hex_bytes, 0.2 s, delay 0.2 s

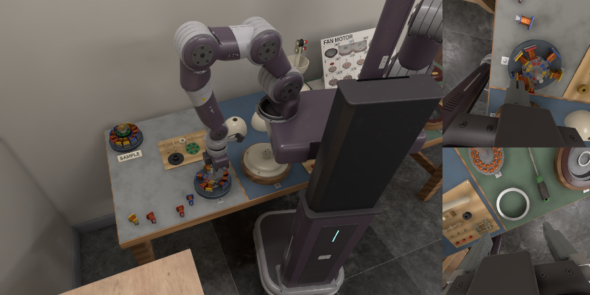R 662 720 952, 0 100 0, 100 0 8, 94. L -36 846 665, 0 100 1, -35 -1 94, 2. Base. Camera 967, -2 73 68, 100 3 0

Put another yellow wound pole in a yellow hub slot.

8047FC8008008008000008087FE81C808805815FFF800800800
